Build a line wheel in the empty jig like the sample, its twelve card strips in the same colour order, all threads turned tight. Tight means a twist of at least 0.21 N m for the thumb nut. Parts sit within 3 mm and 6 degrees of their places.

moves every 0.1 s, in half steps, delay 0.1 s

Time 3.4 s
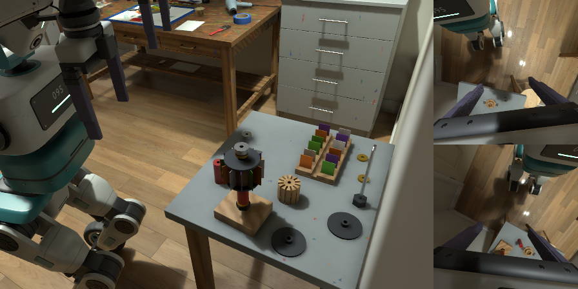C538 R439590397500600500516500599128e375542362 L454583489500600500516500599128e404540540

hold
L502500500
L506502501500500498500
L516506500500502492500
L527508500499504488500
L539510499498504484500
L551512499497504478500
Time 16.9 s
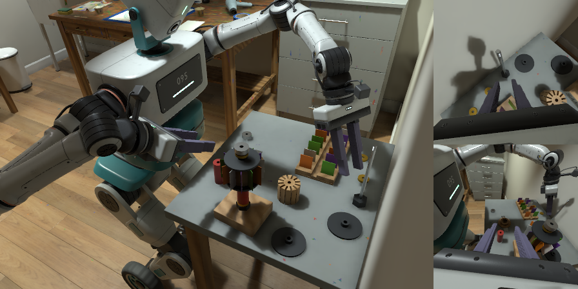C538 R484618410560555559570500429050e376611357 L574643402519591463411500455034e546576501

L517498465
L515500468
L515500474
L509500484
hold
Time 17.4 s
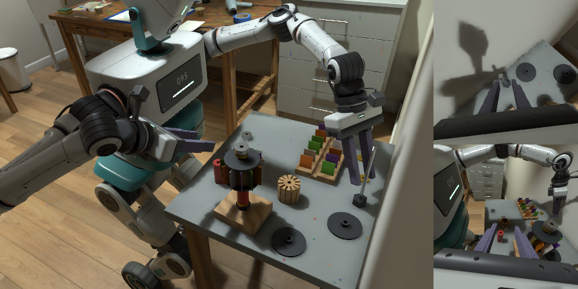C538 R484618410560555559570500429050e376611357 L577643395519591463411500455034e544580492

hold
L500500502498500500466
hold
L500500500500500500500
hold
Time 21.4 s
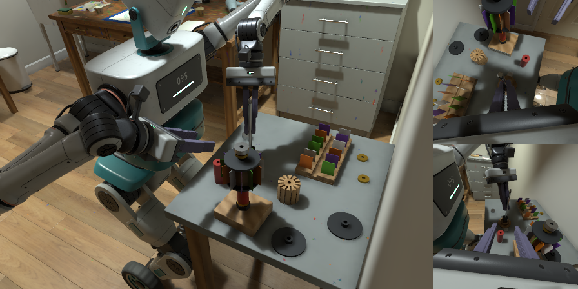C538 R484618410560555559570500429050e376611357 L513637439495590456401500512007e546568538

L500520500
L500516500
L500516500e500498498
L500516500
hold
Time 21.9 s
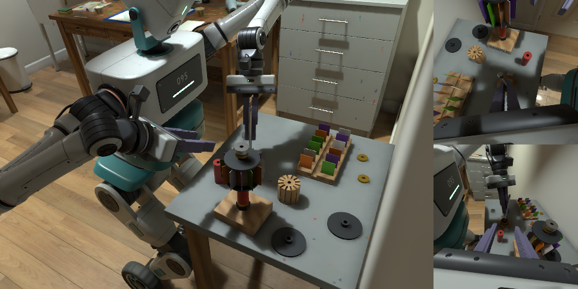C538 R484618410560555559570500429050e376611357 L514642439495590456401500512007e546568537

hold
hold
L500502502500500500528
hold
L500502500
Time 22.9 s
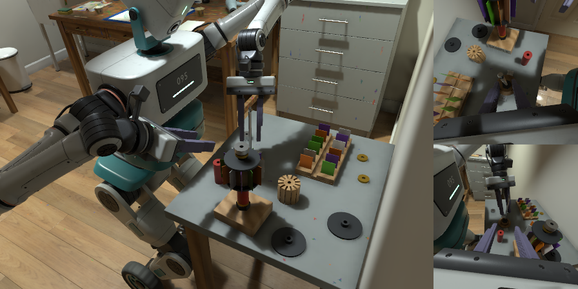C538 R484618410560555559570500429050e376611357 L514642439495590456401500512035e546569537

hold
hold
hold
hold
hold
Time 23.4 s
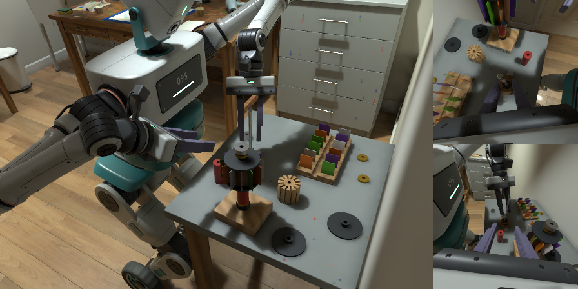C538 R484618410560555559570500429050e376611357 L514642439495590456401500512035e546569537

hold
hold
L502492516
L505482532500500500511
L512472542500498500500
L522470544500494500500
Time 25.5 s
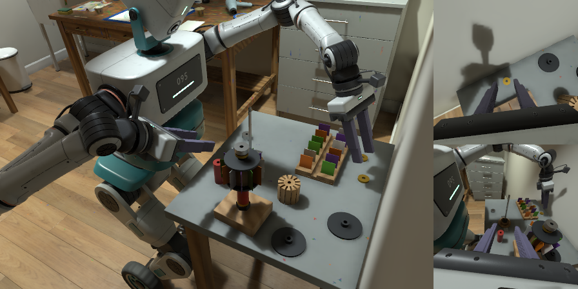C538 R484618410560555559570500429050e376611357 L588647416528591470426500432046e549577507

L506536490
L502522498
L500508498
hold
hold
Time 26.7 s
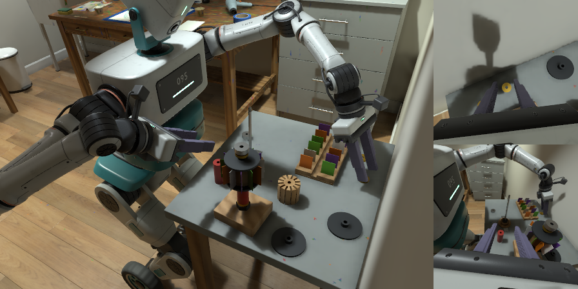C538 R484618410560555559570500429050e376611357 L589658413530591470429501430046e550581504

L500516500
L500506500
hold
L500500500498500500460
L500500500498500500460
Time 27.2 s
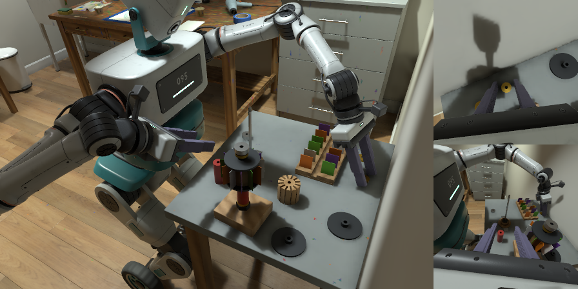C538 R484618410560555559570500429050e376611357 L589660413530590470429500430046e550582505

L500500500500500500460
hold
hold
L500500500500500500472
hold
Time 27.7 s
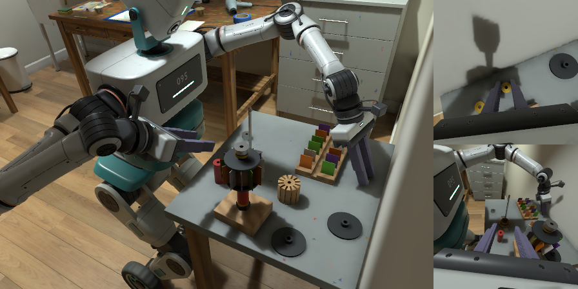C538 R484618410560555559570500429050e376611357 L589660413530590470429500430027e550582505

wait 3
L500484500
L498464500
L487440505
L471426509500502500500
L446420516
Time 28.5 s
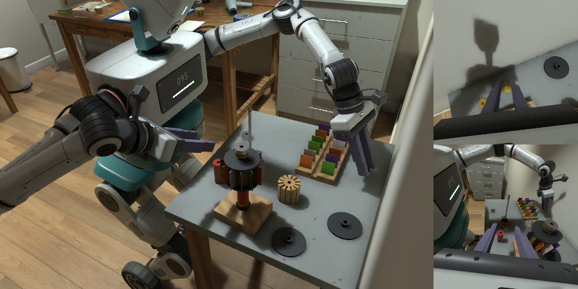C538 R484618410560555559570500429050e376611357 L586649414530590469428500430027e549577507

L425422523500504502500e480440537
L412426526500506502500
L406432529502508502500
L402440530502508500500
L398446529500506502500
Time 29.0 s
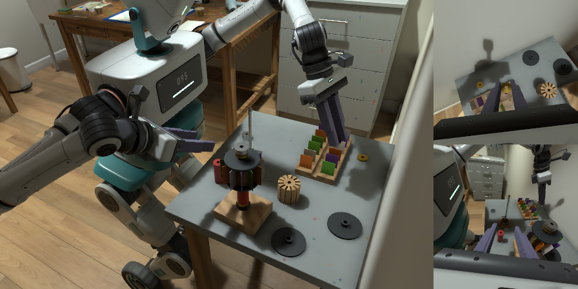C538 R484618410560555559570500429050e376611357 L563629421529590468424501435027e543562518

L396448532500506502500
L394450532500508502500e470460529
L396450532500508502500e465460526
L396450532502506502500
L398452531502506502500
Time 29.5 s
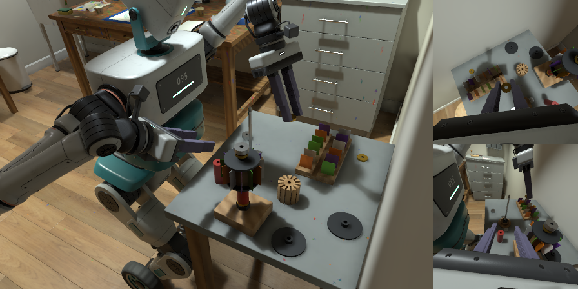C538 R484618410560555559570500429050e376611357 L534615430527590466421500439027e534551527

L402456528500506502500
L417468523500506502500
L436484518500506502500
L463508510
L486522503
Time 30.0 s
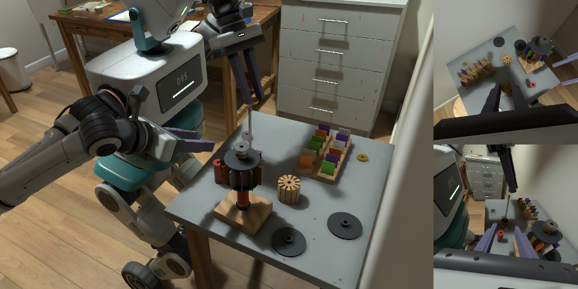C538 R484618410560555559570500429050e376611357 L515609436525590465418500443027e528546529

L498518498
hold
L500502500
L500500500
hold
hold
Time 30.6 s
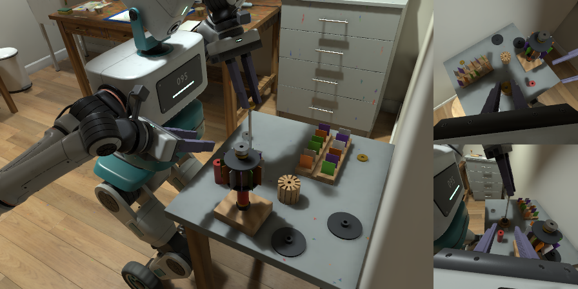C538 R484618410560555559570500429050e376611357 L515612436524590465418500443027e529546529

hold
L500502502495500495500
L501504504490500492500e490492521
L499506504488500490500
L498508502488500492500
L498512502493500495500
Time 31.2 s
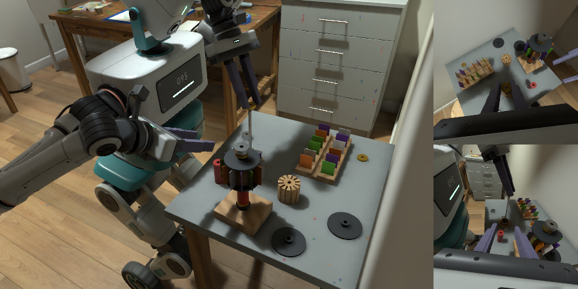C538 R484618410560555559570500429050e376611357 L515613437529586458418500443027e527545533

L498512502
L498514500
L500516500
L500510500
hold
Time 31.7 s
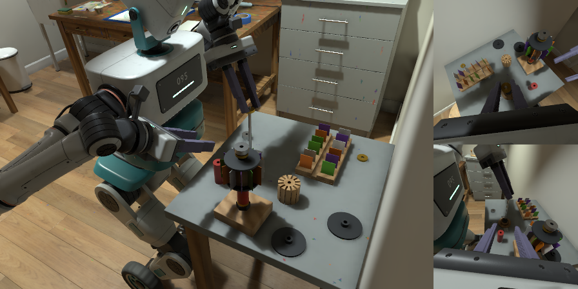C538 R484618410560555559570500429050e376611357 L515616437530585457418500443027e527545533

hold
L502508498510500508500
L503518497520500514500
L503538497515500511500
L500556500
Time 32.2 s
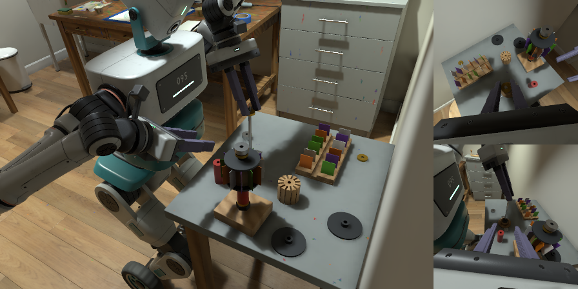C538 R484618410560555559570500429050e376611357 L515619437525590464418500443027e530547528

L498570500e506504480
L500580500e504504474
L500582500
L500582500
L498576500
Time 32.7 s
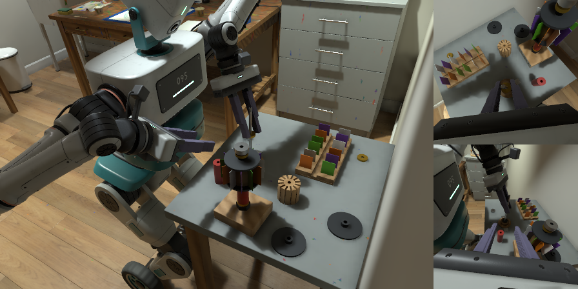C538 R484618410560555559570500429050e376611357 L515640437524590465418500443026e532550520

L498568500
L500550500
L500532502
L498514502
hold
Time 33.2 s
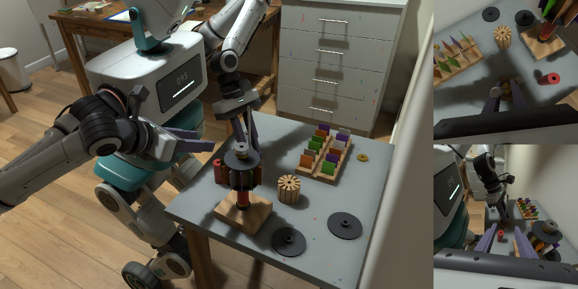C538 R484618410560555559570500429050e376611357 L515654437524590464418500443026e534553513

hold
L498500502502500500520
hold
hold
hold
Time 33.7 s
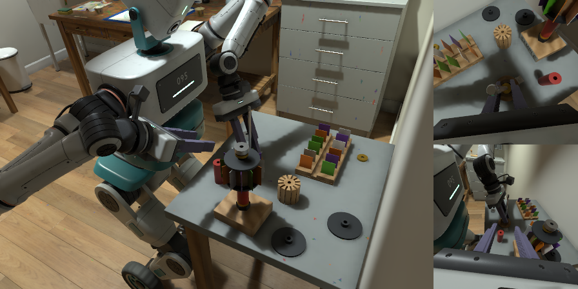C538 R484618410560555559570500429050e376611357 L515654437525590465418500443038e534553513

hold
hold
hold
hold
hold
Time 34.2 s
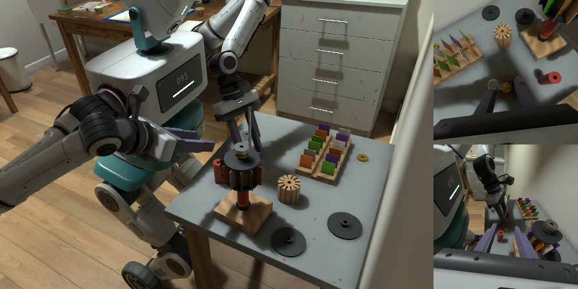C538 R484618410560555559570500429050e376611357 L515654437525590465418500443046e534553513

hold
hold
hold
hold
hold
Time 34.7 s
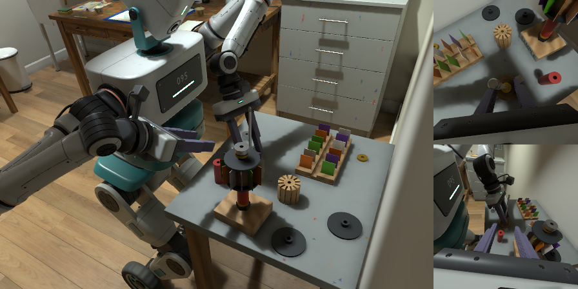C538 R484618410560555559570500429050e376611357 L515654437525590465418500443046e534553513

hold
hold
L492492510e492490510
L482484522500500502500e489484523
L471472537505504503500
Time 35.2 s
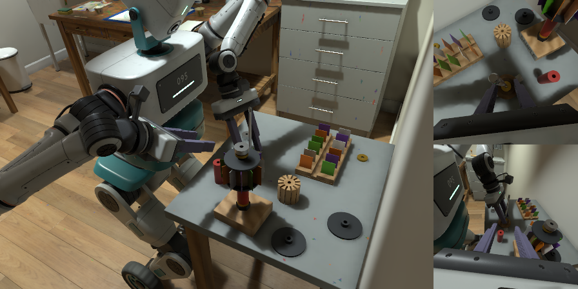C538 R484618410560555559570500429050e376611357 L513652439524591465418500443046e533551515

L462466541512508506500
L453466527528522514500
L448464504538538522500
L447456463519548512500
L451448427489544498500
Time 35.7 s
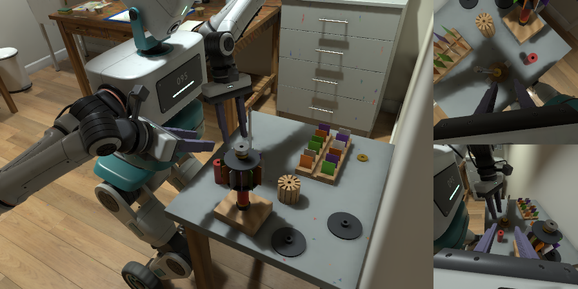C538 R484618410560555559570500429050e376611357 L501642442508598479406500466046e535553516

L459454407471526490500
L467468401467508491500
L474490420477512497500
L478508446490524500500
L490524472496518501500
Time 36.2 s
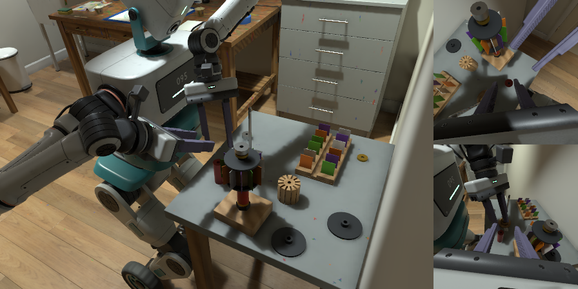C538 R484618410560555559570500429050e376611357 L492636420506591459401500486046e531552505

L496530491498506500500e501506485
L498520500e497498495
L500506500
L502500500500500500500
hold
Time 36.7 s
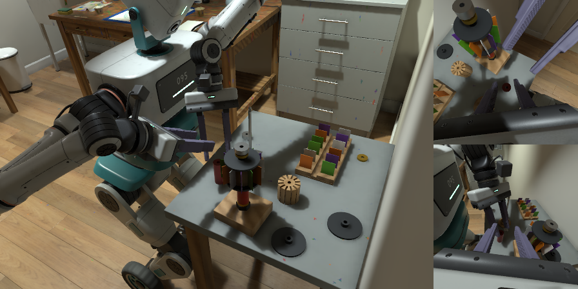C538 R484618410560555559570500429050e376611357 L491640419505591458401500489046e531553503

L500500500
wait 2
L500514500
L500528500
L500542500
L500552500
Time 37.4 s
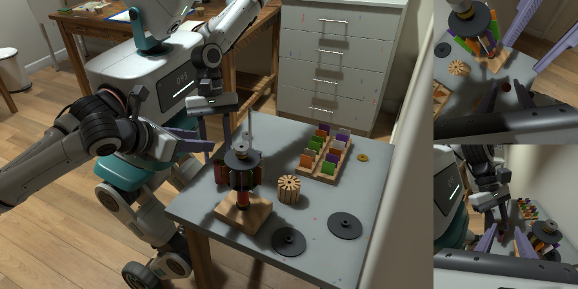C538 R484618410560555559570500429050e376611357 L491645419505591458401500489046e531554501

L500550500
L500542500
L498534500
L500526500
L500514500
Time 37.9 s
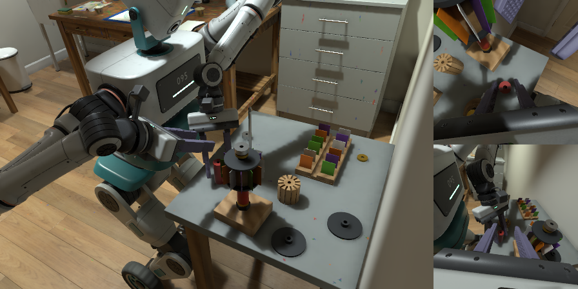C538 R484618410560555559570500429050e376611357 L491656419505591458401500489046e531557495

hold
L500500500
L500500500500500500460
L500500500500500500460
L500500500500500500460
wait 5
L500500500500500500469
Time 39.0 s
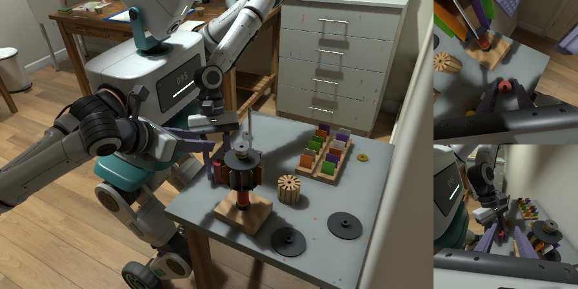C538 R484618410560555559570500429050e376611357 L491657419505591458401500489027e531557495

hold
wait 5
L500480500e494488512
L500458500
L501434506
L504418516
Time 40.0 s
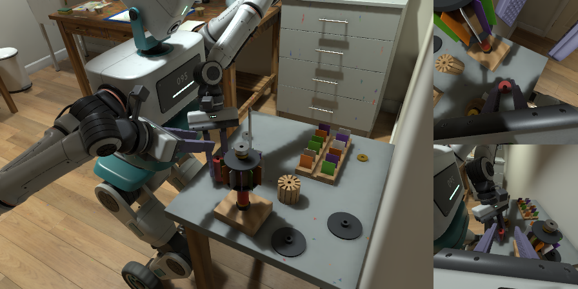C538 R484618410560555559570500429050e376611357 L491651419505591458401500489027e531554500

L508406535
L510400555
L515398568
L524398570
L545402562e509506596
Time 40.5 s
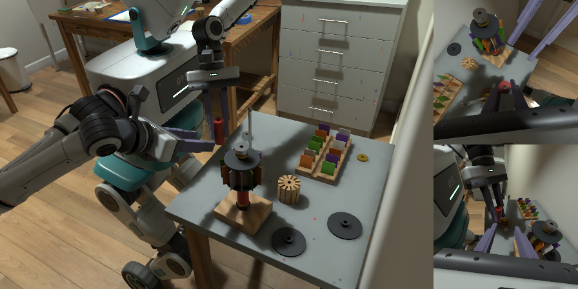C538 R484618410560555559570500429050e376611357 L494624432505590458401500489027e534551524

L565410551
L574424539
L572444527
L551476515
L526506506
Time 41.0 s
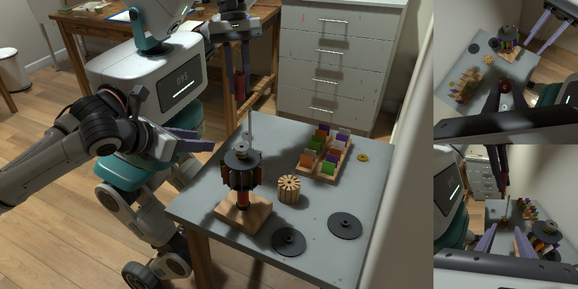C538 R484618410560555559570500429050e376611357 L511604443504591458401500489027e538556540

L511512502
hold
hold
hold
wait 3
L503502479
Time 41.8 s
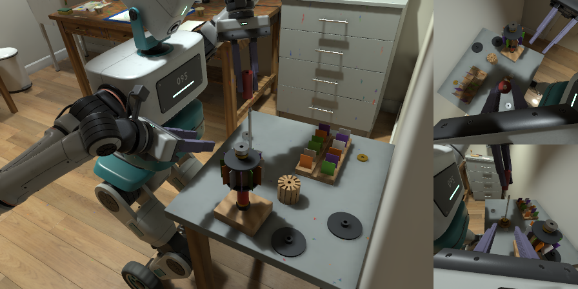C538 R484618410560555559570500429050e376611357 L513605444505591458401500489027e538557540

L506504462
L506512464
L503516477498500500500
L502514489494500499500
L500510498491500498500
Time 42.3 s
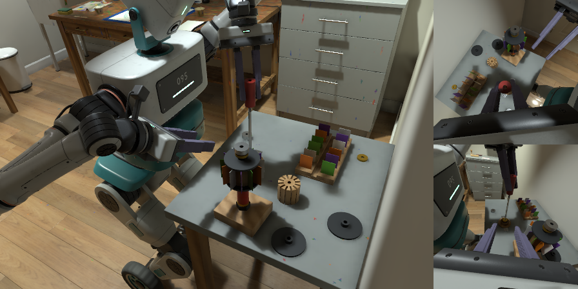C538 R484618410560555559570500429050e376611357 L514608436505590457401500489027e539557534

L500508502491500498500
L498508502494500499500
L498512502
L500514502
L500514502
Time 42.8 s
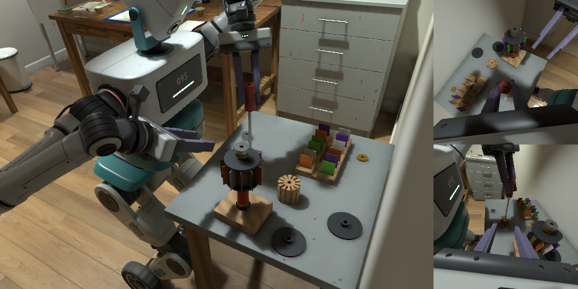C538 R484618410560555559570500429050e376611357 L514611437506588453401500489027e540559537

L500514502
L500510500
L500504500
hold
hold
L500508498506500501500e495492489
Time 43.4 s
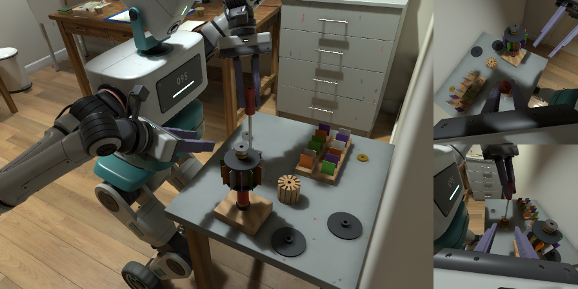C538 R484618410560555559570500429050e376611357 L514613437505588453401500489027e541560537

L501520496511500502500e497492476
L501538496508500500500e505502478
L500556498e511510487
L500568500e513516493
L500576500e515520493
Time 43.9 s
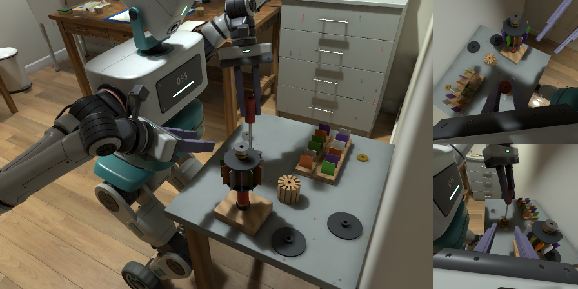C538 R484618410560555559570500429050e376611357 L514623436505590458401501489027e542561533

L500578500e514520489
L500578500e515520484
L500572500e513518483
L500562500e511516483
L500544500
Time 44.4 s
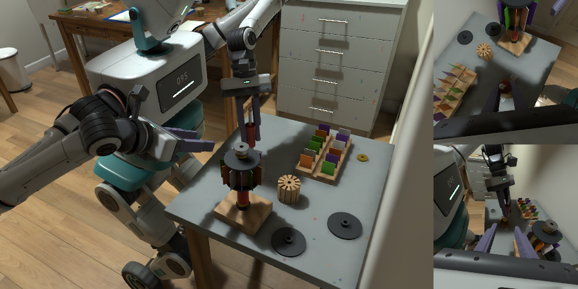C538 R484618410560555559570500429050e376611357 L514644436505590458401500489027e546566529

L500526500
L500512500
L500504500
hold
hold
L500502500500500500519
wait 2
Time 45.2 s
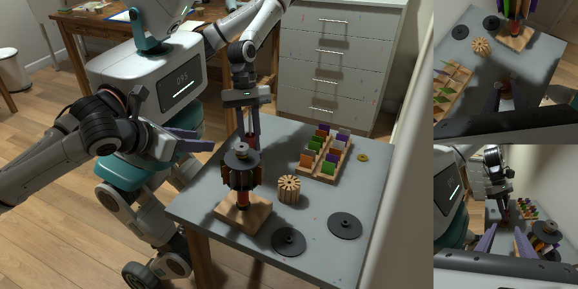C538 R484618410560555559570500429050e376611357 L514649436505590458401500489027e546567527

hold
hold
hold
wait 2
R499486488500500500486 L499490515
R500470473498500502500 L497480533
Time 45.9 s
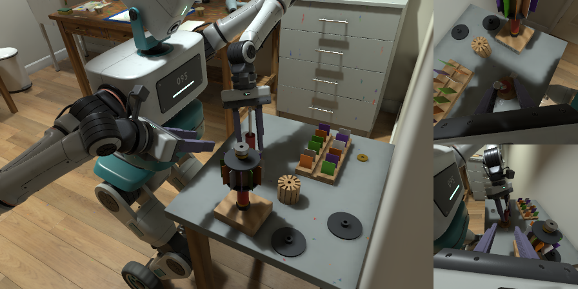C538 R484617409560555559570500429050e376611357 L514649437505590458401500489046e546567529

R504458452493498506500 L497468552498502500500
R509452432490496508500 L502458563492508500500e486510602
R519462420489494513500 L514452564482518500500e481538642
R526478414485494514500 L524450562471526500500e471580664
R534494412483494514500 L530450561467528501500
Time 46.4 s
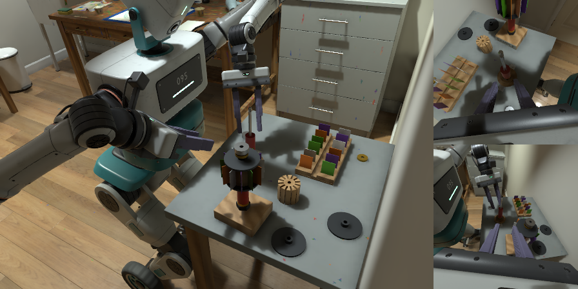C538 R486607392553563556573500431036e385596353 L515638452501585448400500498046e542576561

R536502412483494514500 L530448561466530504500
R539510411483494514500 L532446562466532504500
R552526414481494517500e575436497 L533444564466532506500
R568546419479494517500e592438500 L529446563467530509500
R578566444479494515500e597456501 L524456550473524508500
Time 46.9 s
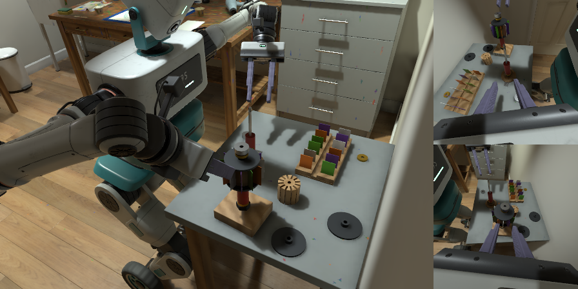C538 R498610369539578548577500436036e404579351 L524623469480564426404500527046e523604591

R582584473480494513500e593476502 L516470535483516506500
R580594500486496509500e585490503 L508484519493510504500
R578596517487498507500
R575594522489498507500
R571590525491498506500
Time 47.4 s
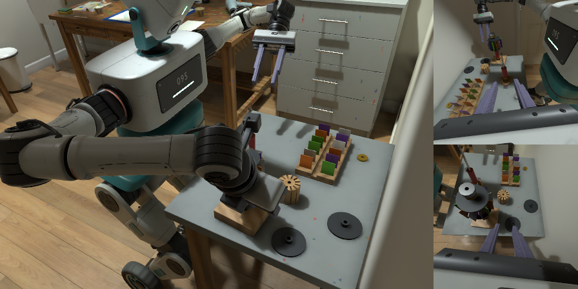C538 R519632366528588538580500440036e429576353 L526618475469554422407500537046e520607593

R556580520493500504500
R538568516494500501500
R522554507
R511542502
R502524502
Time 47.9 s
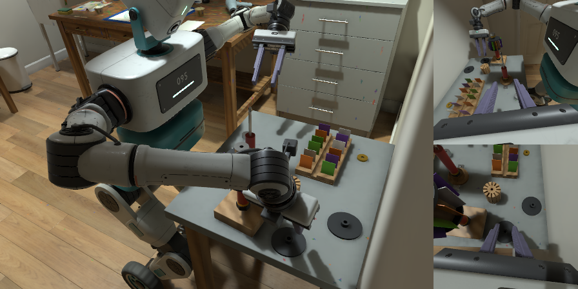C538 R531651370525590535581500441036e440581353 L527618475469554422407500537046e520607593

R500510502498500500500
Re501492504
hold
hold
hold
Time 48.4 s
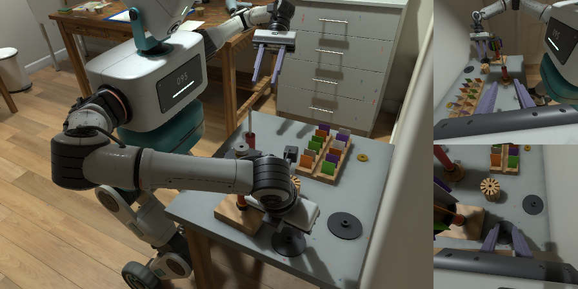C538 R531653370525591534581500441036e440581354 L526618475469554422407500537046e520607593

hold
R498512498
R498524498502500500500
R500530498
R500526500
R500516500
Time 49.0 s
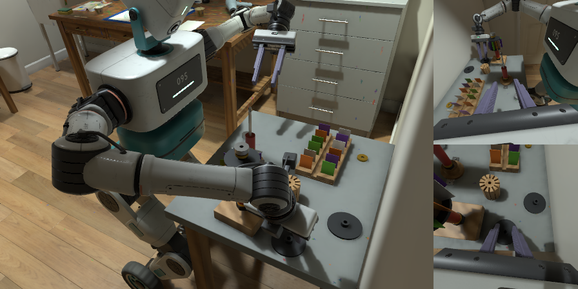C538 R531658370525590535581500441036e440583353 L526618475469554422407500537046e520607593

hold
hold
R500500500500500500464
hold
hold
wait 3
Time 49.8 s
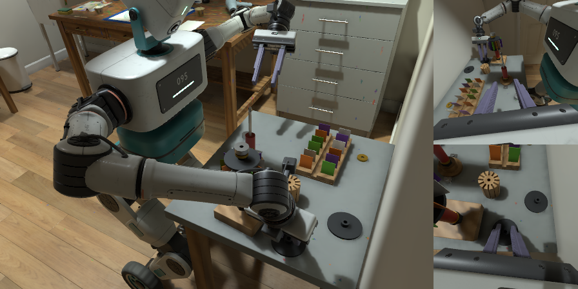C538 R531659370525590535581500441017e440584353 L526618475469554422407500537046e520607593

hold
hold
R500482500
R501458504
R505432515500502500500 L500500500
R511418530500506500500e502454518
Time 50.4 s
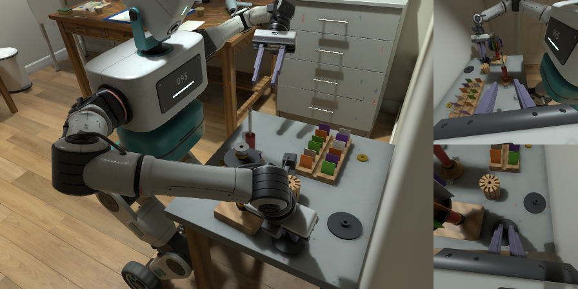C538 R531653371525590535581500441017e440581354 L526618475469554422407500537046e520607593

R520408553500510500500
R524404570500512500500
R526402578500514500500
R526402578500516500500
R523406583500516500500
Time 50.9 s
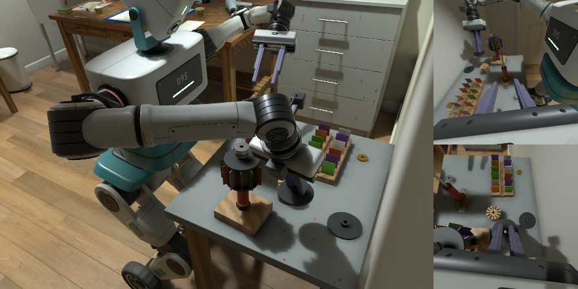C538 R537627387529591531574500432017e443566362 L527618475469554422407500537046e520607593

R515410587500516500500e511440551
R496420593500520500500e493438551
R476436602502522500500e475442545
R453458603502522500500e460446540
R436476600502524500500e449448538
